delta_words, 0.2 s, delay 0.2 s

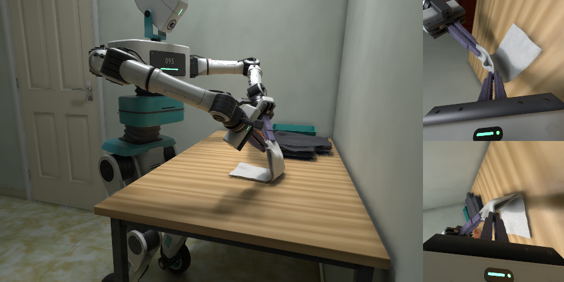R 174 221 908, 55 56 62, -55 80 -24, 6. L 219 220 1006, 12 63 -77, -31 76 57, 6. Base. Camera 1120, 0 22 98, 100 -2 0

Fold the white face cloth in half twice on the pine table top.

R left 21 down 18 away 9 tipnear 4 ccw 2 open 1 L left 22 down 18 away 8 tipaway 2 cw 1 tipright 2 close 1 B500500500
